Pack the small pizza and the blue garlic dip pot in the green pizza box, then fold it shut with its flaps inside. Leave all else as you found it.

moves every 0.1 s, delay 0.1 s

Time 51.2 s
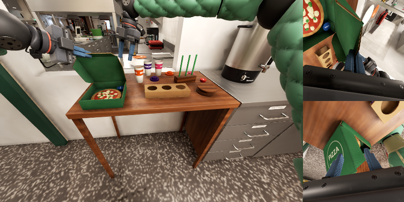C536 R465534387476595479585510449054e591487341 L431526371541543580494413549002e308540262 E502536

R496507496
R493514495
R491518493499500500500e489509508 L501499499500500501510
R491519493e490508507 L501499499500500501506
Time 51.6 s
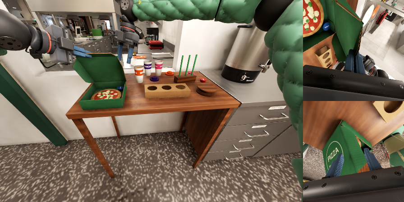C536 R463539386476595479585510449054e590488342 L431526371541543580494413549002e308540262 E502536

R493516494 L501499499500500500531
R497511496
R499505497 L501498497499500500540
R500501498 L498496493499500500540
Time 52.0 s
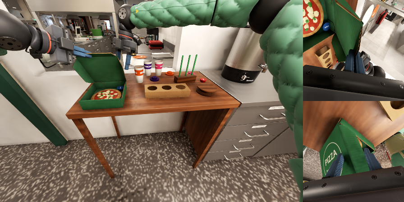C536 R460545384477595478585509449054e589489344 L431526371541543580494413549002e308541262 E502536

L494492488499500500540
L488488484498502502540
L483486485495505504540
L477489495488510507525
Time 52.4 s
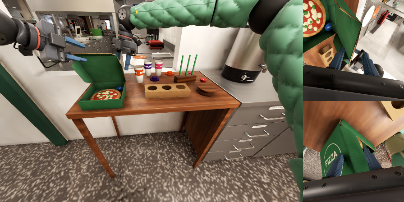C536 R460545384476595478585509449054e589490344 L428523366542546578497414551055e307542259 E502536

L473492505482514510500
R502500500 L472496512479518513496
L472500515478520514492
L473503515477520514500
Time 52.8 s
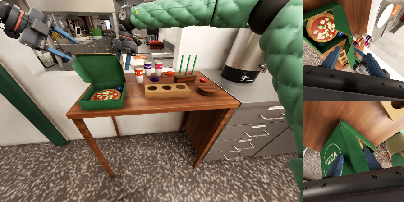C536 R460545384476595478585509448054e589490344 L418521368547566559517428567067e308540261 E502536

L475506515477520514496e515473538
L478509515477519514500
L482513514478519515500
L491520514479518514500
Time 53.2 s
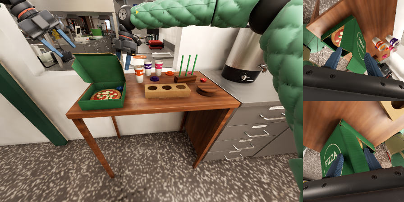C536 R460545384476595478585509448054e589490344 L405524375542590514553463576058e313530274 E502536

L500524512482515512497
L506522507488510508500
L508515502494505505500
L505507499498502503500
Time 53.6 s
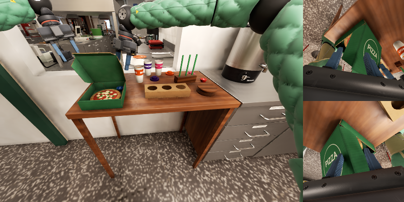C536 R460545384476595478585509448054e589489343 L405534379529595486571488569055e320524289 E502536

hold
hold
hold
hold
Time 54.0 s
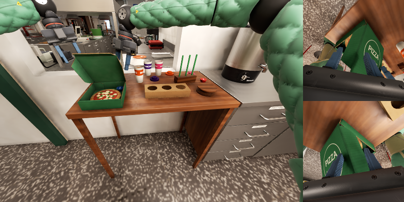C536 R460545384476595478585509449054e589489343 L406535379527595485572490569055e321524291 E502536

hold
L502498499
L502499499
hold
hold
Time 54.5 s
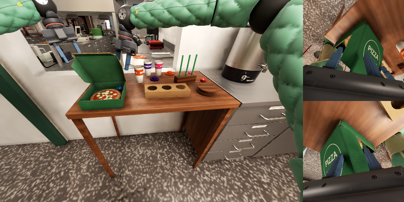C536 R460545384476595478585509448054e589489343 L406535380527595485572490569055e321524291 E502536

L501498499
hold
L502500499499500500500
L505503498498500500500
R500498498 L509509497498500500500
R500497498499500500500 L512515496498500500500e503502507
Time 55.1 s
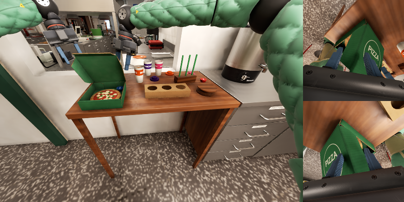C536 R460545384476595478585509448054e589489343 L407536380528595484572491569055e322524292 E502536

R497495498498500500500 L514516496498500499500e503502507
R494495498497500500500 L515513497
R491496498 L515508498
R489497498 L515503500
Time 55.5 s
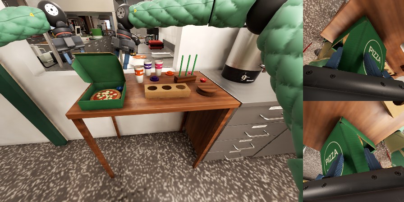C536 R458544383476594475585508448054e587490344 L412543379528594481572492569055e322525293 E502536

R489499496502500500500 L513500499501500501500
R492501493504500501500 L511501496504500501500
R497503490508500502500 L508503491509500501500
R500506486513500502500e505489492 L505506487513500501500
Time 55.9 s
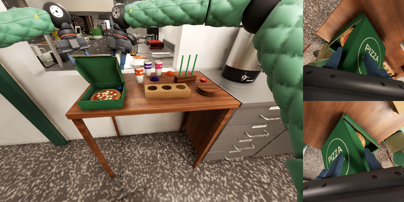C536 R454545382476595479585510449054e584489344 L417545378527595484572491568056e323524294 E502536

R502508484516500502500e507484488 L503509484516499501500
R502510483517500502500e507483488 L503510483517499501500
R502511484517500503500e506484488 L503511484518500501500
R502512486517500503500 L504511486517500501500
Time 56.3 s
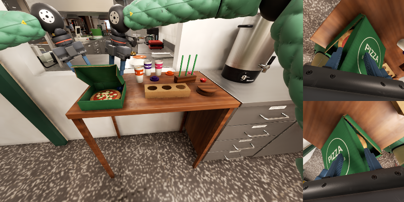C536 R454548377475597497585521452054e588482339 L417548373525597503572479566056e318529286 E502536

R502513487517501502500 L503513488517500501500
R502514488518501502500 L503514488517500502500
R501514489517500502500 L502514489517500502500
R501514490517500502500 L502514490517500501500
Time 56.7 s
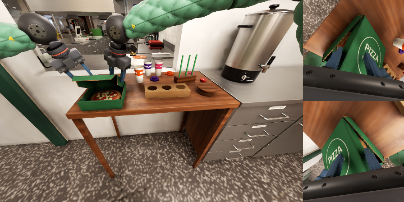C536 R455555372472593524584536460054e590472332 L418555368522593529574464558056e313535276 E502536

R503513492515500502500 L500512492515500501500
R505509494511500502500e491486489 L497507493511500501500
R507505496507500501500 L495497498506502500500
R507502498 L494486503502506500500
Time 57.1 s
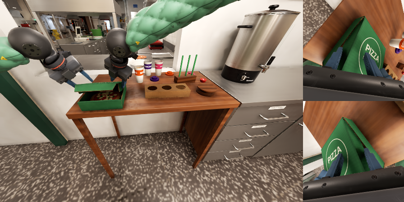C536 R456560370469586541583545467054e588464325 L417559365521586546575455550056e309542267 E502536

R505500499 L499479511498514500508e503491507
L509479520494524501500
L519485528493532501516
L527494532492536501500
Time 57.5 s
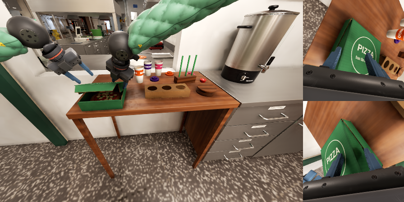C536 R457561369470585542583545468054e588463324 L417553370529587539583457535062e310539270 E502536

L531502532492537501507
L533508531492537501500e530484561
L533514529493537501507e534487562
L534521529493538501500e538492564
